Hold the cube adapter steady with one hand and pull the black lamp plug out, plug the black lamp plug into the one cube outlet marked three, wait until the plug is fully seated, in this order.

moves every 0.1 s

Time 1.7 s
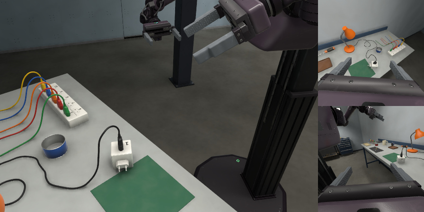C535 R507588485535514407406503465110e552546585 L515545363417555498494494600110e641528344

R501499500 L501499500
B500503500
B501510500
L502500499 B501520501
B501529502
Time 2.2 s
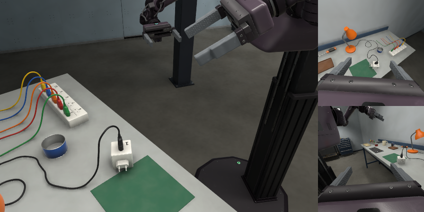C535 R507588481535513407406503465110e552546580 L515544359417555498494495600110e642528340

B502538502
B503546502
B503553503
B503557503
B503560503
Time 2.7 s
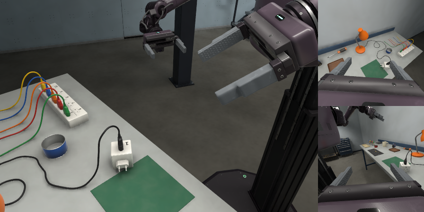C535 R510587451536514408407503464110e554546554 L519545329417555497493494600110e645528314

B503561503
B503561503
B503559503
R501500501 B503556503
B503552502
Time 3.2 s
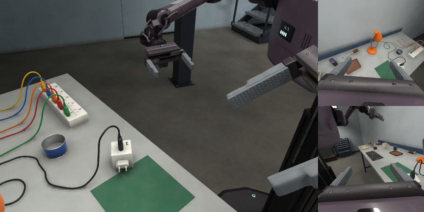C535 R513588417537514408407504463110e556546521 L524545295417555496492494599110e650528282

B503545502
B502538502
B501529502
B501520501
B501510500
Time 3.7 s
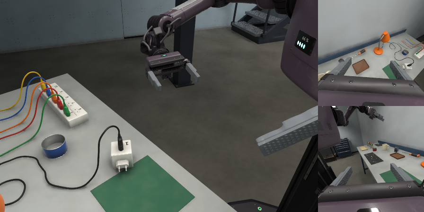C535 R515587400537514408407503463110e557546501 L526545277417555496491494599110e653528263

hold
hold
hold
hold
hold
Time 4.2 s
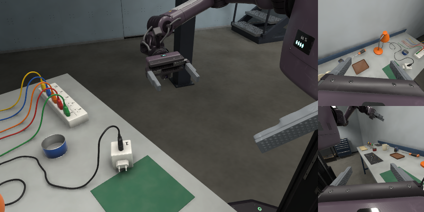C535 R514588401537513408407503463110e557546501 L526545279417555496491495599110e653528263

hold
hold
hold
R501500500 L501500502
R500501497503501498500 L498503506500502500500
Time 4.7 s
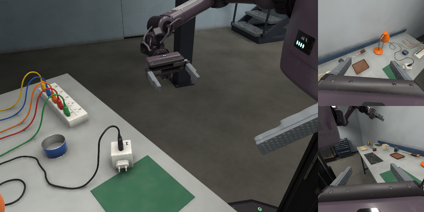C535 R514588400537514408407504463110e557546501 L526545279417555496492494599110e653528262

R499503493507502496497 L495507511500505501500
R497506488511503494500 L491512517500509501500
R496508484514504492495 L487516522500511501497
R496509483516505491500 L486518524500512501500
R495509484516505491497 L486517524500512501495
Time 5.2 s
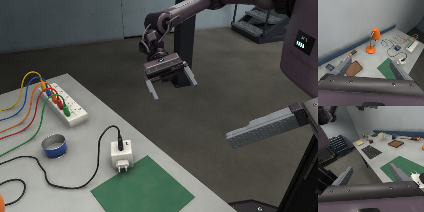C535 R512592392534531411407525473102e553547498 L519553289417554511510494599110e649527260

R496508485516504492500 L487517525501512501500
R496508485516505492500 L487517525501511502500
R497508485515505492500 L487517525500511502500
R497508486515505492495 L487517524500512501500
R496508487516506492500 L487517524500512501500
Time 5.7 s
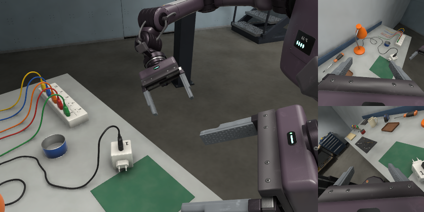C535 R510597384533551420411545492097e545548492 L511563302420552530532494595105e638528255

R496508488516507493500 L487517525500512501496
R496507489516508494500 L487517525500512501500
R496507490516508494495 L487517525500512501500
R496507491515509495500 L488517525500511501500
R496506492515509496497 L487518524501511502500
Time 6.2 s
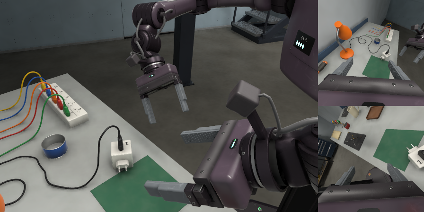C535 R507601378528569433418554521089e536548483 L503573316428551547552495585101e623532250

R496506494515510497500 L487518524500512502500
R495505495515510498497 L488517524500512501496
R495506496515511498500 L488517525500512501500
R495505496514512499497 L487517525500512501495
R495505497513513501500 L487517524500511501500e467511503
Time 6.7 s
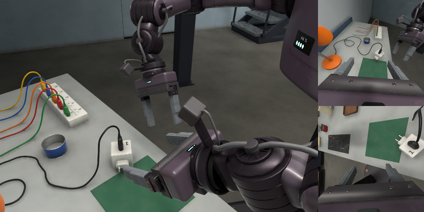C535 R503605375519584450428547551083e529546474 L495583329440549563570496571096e605539250

R494505498512513503497e490490486 L488517524500511501500
R493505500511514504500e491486488 L488517524500512501500
R492504501510514505497e491484488 L488518524500512501497
R492504502509514506500e494488491 L488518524500511501500
R492504503508515508496 L487517523500511501500
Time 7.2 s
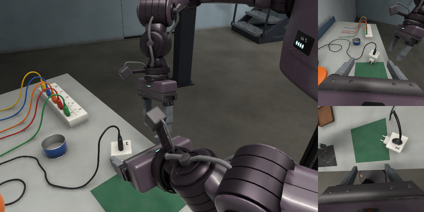C535 R498607375499594465442528577073e525540469 L487593342454548575584497554093e588545254

R492504504507515510500 L488517523500511501500
R492502504505514511497 L488517524500511501500
R492501504504513512500 L488517524500512501500
R492500505503513513497 L488518523500512501496
R493499505502512514500 L488518522500511501500
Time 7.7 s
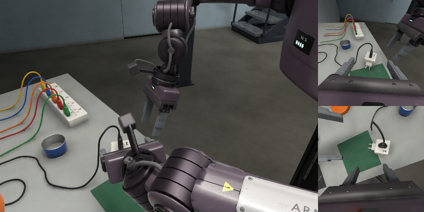C535 R494609376473593476459512590067e523539466 L480603353470547583594498535093e570550263

R493498506501511515497 L489518522500510501500
R494497507500510516500 L490518521500509501500
R494496507499509516497 L491519520499508501500
R493498506499509516500 L493519518499506501500
R490500505499509516500 L495520515500505501500
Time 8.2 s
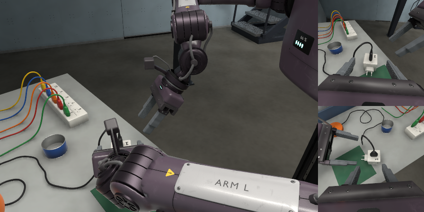C535 R489608380441579484477502597061e523540464 L474614365484547587598500518089e556553277

R485508503500507514500 L497522512
R480515501500506510500e497508494 L498522510
R481516500500503506500e499504497 L500518508
R486513498 L501512506
R493507499 L501505503
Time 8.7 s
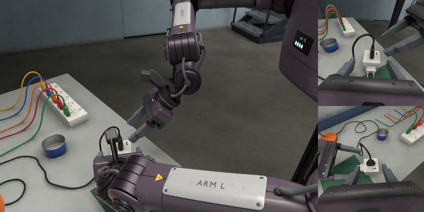C535 R479615380430571489483499599061e522543461 L473624369485547587599500517089e552558284

hold
hold
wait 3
R502499500
L502498500
R502498500
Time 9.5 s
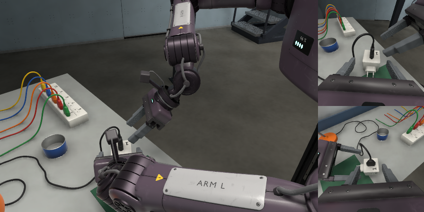C535 R479615380430571488483500599061e522543462 L473624369485547587599500517089e552558284

L502499500
hold
hold
R499502500 L501503505
R496505499499501499500 L501507509500501500500
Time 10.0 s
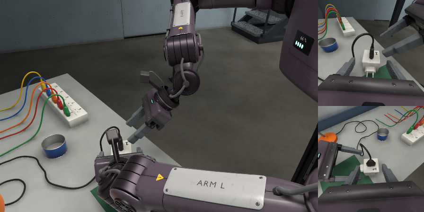C535 R479616380430571488483499599061e522543462 L473625370485547587599500517089e552558284

R494509498 L501512513
R492511498499501499500 L499515516
R491511499 L499515517
R491510499 L500514516
R492509499 L500514515
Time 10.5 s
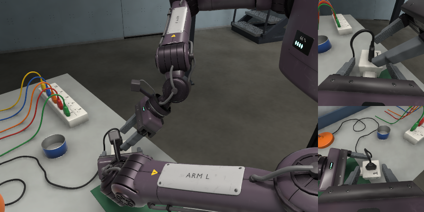C535 R473622379431572489485501599061e522545460 L473634379486547587599500516089e549563293

R493509499 L499512514
R494507498 L500510512
R496505499 L501507509
L501503504
hold
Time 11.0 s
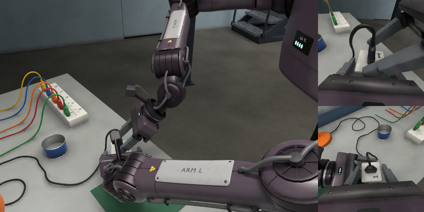C535 R471625378431572488484501599061e522545459 L472638383486547587599500516089e548566299

hold
R501499499500500500460 L501499500500501500460
R500499499500500500460 L501499500500501500460
R501499500500500500460 L501499500500500500460
L502499500500500500460
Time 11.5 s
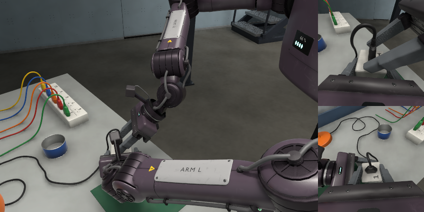C535 R471625378431572488484501599040e521545459 L472638383486547587599500516065e547565299

R501499500500500500460 L502499500500500500460
R501499500500500500465 L502499501500500500460
L502499501500500500490
L502499500500500500490
L502499500500500500490
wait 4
R501496500 L502501500
R501493500 L502502500
R501489499 L501504499
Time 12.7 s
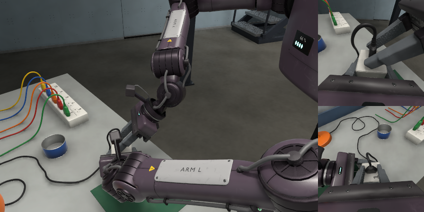C535 R471625379432572489484501599034e522545459 L472637384486546588599500515060e547566299

R501486499 L502506499
R501483498
R501480498 L503505498
R501483499 L503501499
R502489500 L503500499
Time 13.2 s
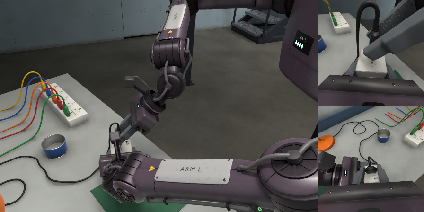C535 R470618378431572488484501599034e522543460 L472638384486546588599500516060e547566300

R502492500 L502499499
hold
hold
hold
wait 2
R501499502498502498500
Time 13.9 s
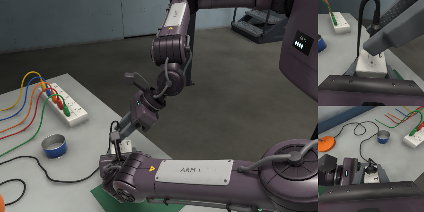C535 R470616379432572488484501599034e522543460 L472638383486546587599500516060e548565299

R500499505496505495500
R500500509494508491500
R500501511492510489500
R500501512492510488500
R500501512492510488500
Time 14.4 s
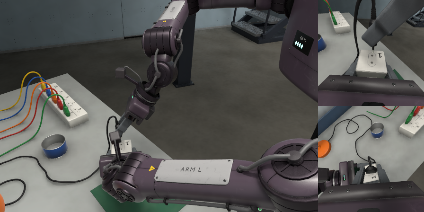C535 R470617383443581488500515599034e523544464 L472638383486547587599500516060e547565299

R500501511491510488500
R500502511491510488500
R499502511492511488500
R500501511492511487500 L501499500500500500500
R500501510491510488500
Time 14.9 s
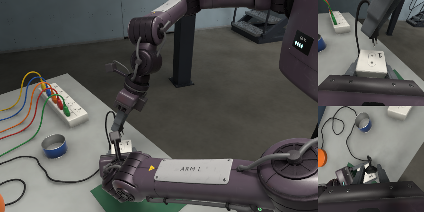C535 R469618389460590484525527593034e525545468 L472638384486547587599500516060e547565300

R500501510491510488500
R500502509491511488500
R500502508491511488500
R501503507492510488500
R501503507492510488500
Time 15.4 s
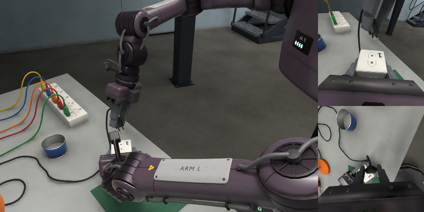C535 R468620394478594475550533580034e527547471 L472638384486547587599500516060e547565300

R501504506491510488500
R501505505491510488500
R501506504491511488500
R502507503492511488500
R502507502492510488500
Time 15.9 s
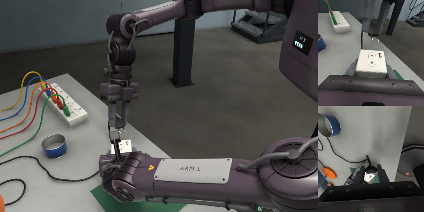C535 R468623397493592462572531562034e528550472 L471638384486547587599500516060e547565300

R503508502491510488500
R503509501491510488500
R503510500491511488500
R503510499491511489500
R503511499492510489500
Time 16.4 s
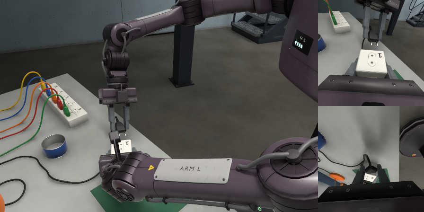C535 R469629398505585447589521541034e529555471 L471638384486547587599500516060e547565300

R503511499492510488500
R503511498491511488500
R503511498491511488500
R503510499491510489500
R502508499493508491500
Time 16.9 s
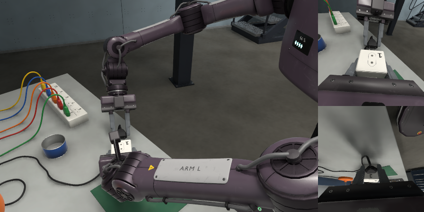C535 R469635397511573432598505521034e530561468 L471638384486547587599500516060e547565300

R502506499495506493500
hold
hold
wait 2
R502499499
hold
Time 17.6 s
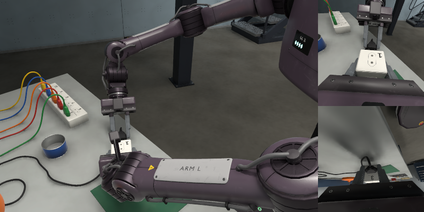C535 R469637397511569428599499515034e530563466 L471638384486547587599500516060e547565300

R503499498
hold
hold
hold
R502499498500500499500
R503500496
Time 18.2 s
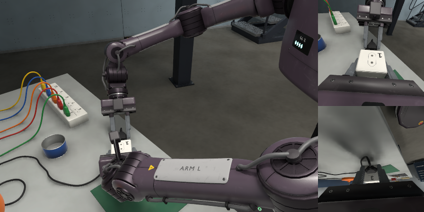C535 R470637397512569428599499515034e530563466 L471638384486547587599500516060e547565300

R503500494500500499500
R503500494500500498500
R502499494
R502499494
R503499493
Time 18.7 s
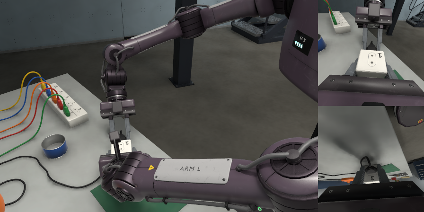C535 R470638394513569428599497515034e529563463 L471638384486547587599500516060e547565300

R504499493
R503498493
R503499493
R503499493
R504499492 L502499502
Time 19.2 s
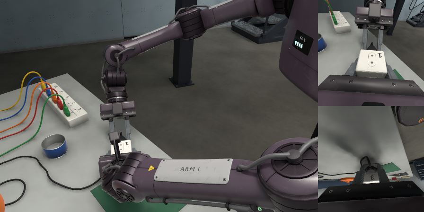C535 R470637392513569429599497515034e529564463 L471638383486547587599499516060e547565299

R504499490 L502499504
R504499490 L502499506
R504499491 L501499507
R504499489 L501499509
R505499487 L501499511
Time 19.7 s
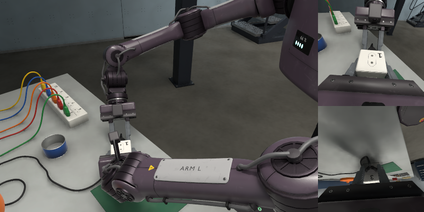C535 R470637390512569429599497514034e529564463 L471638383486547587599499516060e547565300

R505499485 L501499512
R506499484 L501498514
R506499485 L501498513
L502498513
L502498512
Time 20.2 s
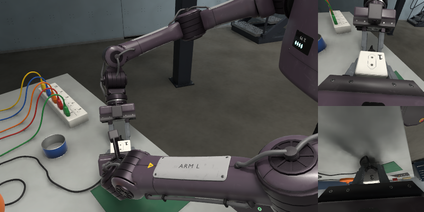C535 R470638388513570430599497515034e529564462 L471638384486548587599500516060e547565301

hold
hold
R506498491 L503498507
R505498495 L504498503
R504498498 L504498500
R503499501 L503498499
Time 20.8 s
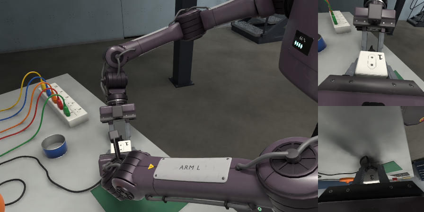C535 R471637388513569429599497515034e529565462 L471638384486548587599500516060e547565300

L503498499
hold
hold
R502499501500500500526 L502498498500501501526
hold
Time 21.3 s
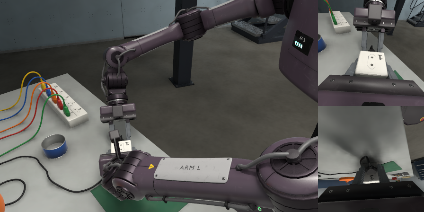C535 R471637388513569428599497515034e529565462 L471638384486548587599500516060e547565300

hold
hold
L502499498
hold
hold
hold
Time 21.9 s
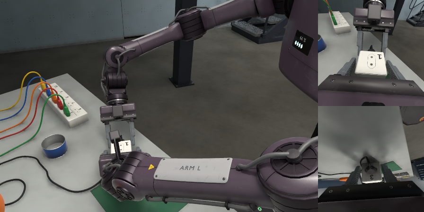C535 R471637388513568428599497515060e529565462 L471638384486547587599500515086e547565300

R502498500 L502498499
R501495504 L503496495
R501491508 L503493489
R500485513 L504489481
R499480516e498487508 L505485477
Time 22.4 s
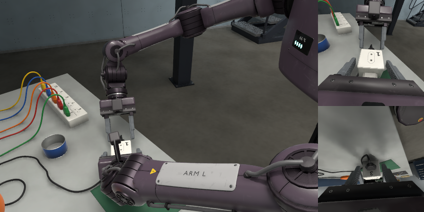C535 R470633393513569428599497515060e529563465 L472634378486547587599500516086e548563295

R498475518 L505479476
R499473517 L505474479
R499470517e498482509 L505470482
R499469517e497477510 L504467484
R499474513e497479507 L503472488
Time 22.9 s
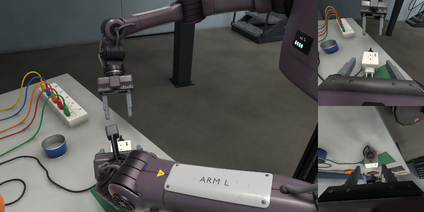C535 R468618403513569428599497515060e530553473 L474619368486547587599501516086e553556282

R500482509e497486502 L503479492
R501490505 L502489496
L501496498
hold
hold
hold
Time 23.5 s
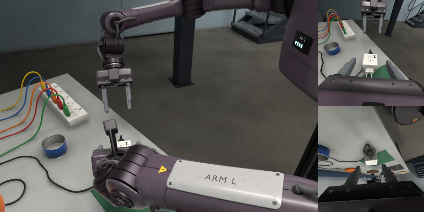C535 R468615405513569428599497515060e530550475 L474616366486547587599500515086e554553279

hold
R502499499
L503499499
hold
hold
hold
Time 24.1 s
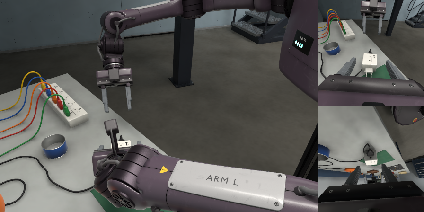C535 R468615404513569428599497515060e530550475 L475616366486547587599500515086e554553279

hold
hold
hold
hold
hold
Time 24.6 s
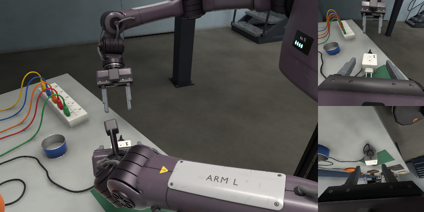C535 R468615404513569428599497515060e530550475 L475616366486547587599500515086e554553279

hold
hold
hold
hold
hold
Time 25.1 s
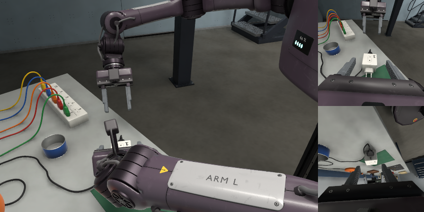C535 R468615404513569428599497515060e530550475 L475616366486547587599500515086e554553279

hold
